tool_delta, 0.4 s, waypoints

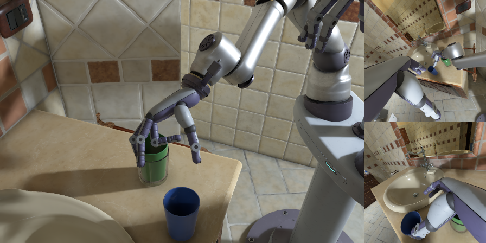R -24 534 509, 7 65 -76, -100 5 -5, 95, tips 16 -5 137, 28 107 138, 5 107 138, -11 31 88. L 275 294 589, 0 100 0, 92 0 38, 106, tips 17 12 136, 28 -115 137, 5 -116 138, -18 -116 134. Camera 1592, 1 65 76, 100 -1 0

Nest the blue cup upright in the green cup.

R521480547483474511501t500500500i500499500m500500500r500500499 L500500500
